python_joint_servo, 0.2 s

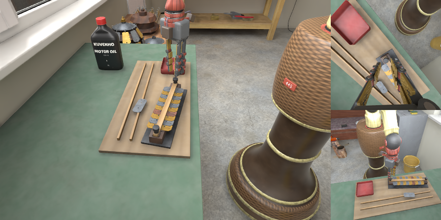R joints 14 30 29 84 0 37 -46, 619 -151 127, -1 0 -100, -52 86 1, 33. Torso joints 324. Camera 824 507 504, -18 -74 -65, -97 26 -2
arm.servo_j([0.253, 0.524, 0.509, 1.471, 0.003, 0.641, -0.797])
arm.gripper.move(0.033)
torso.move(0.324)

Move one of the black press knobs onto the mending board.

arm.servo_j([0.254, 0.554, 0.528, 1.462, 0.005, 0.597, -0.800])
